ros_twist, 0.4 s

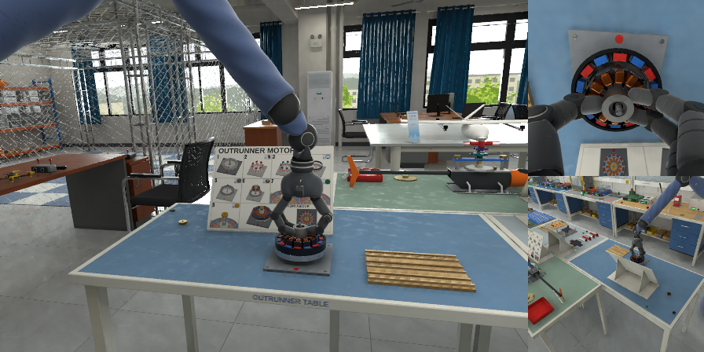R 41 -1059 64, 4 1 -100, 59 81 3, 29, tips 0 -27 159, 15 25 160, -15 25 161. Base. Camera -763 -633 441, 90 -36 -23, -38 -92 -4

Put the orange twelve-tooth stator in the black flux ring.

twist: {linear: {x: 0.000, y: 0.002, z: -0.008}, angular: {x: 0.00, y: 0.00, z: 0.00}}
gripper: {position: 0.014}
thumb: {thumb_x: 0.000, thumb_y: 0.000, thumb_z: 0.000}
index: {index_x: 0.000, index_y: 0.000, index_z: 0.000}
middle: {middle_x: 0.000, middle_y: 0.000, middle_z: 0.000}
cmd_vel: {linear: {x: 0.000, y: 0.000}, angular: {z: 0.000}}
